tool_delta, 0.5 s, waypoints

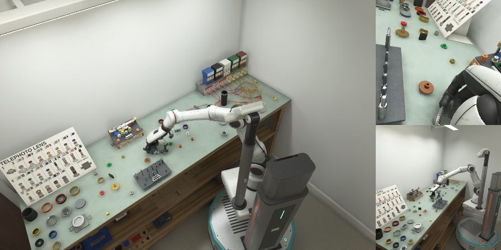R -287 1282 992, 1 98 -19, -100 0 -2, 27, tips 23 33 155, 23 100 157, 9 62 105, -14 57 94, -31 56 84. Base. Camera 2110, -5 72 69, 100 7 0

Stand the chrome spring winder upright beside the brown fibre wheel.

R499499498499478501501t500500500i500500500m500500500r500500500l500500499 B500500500
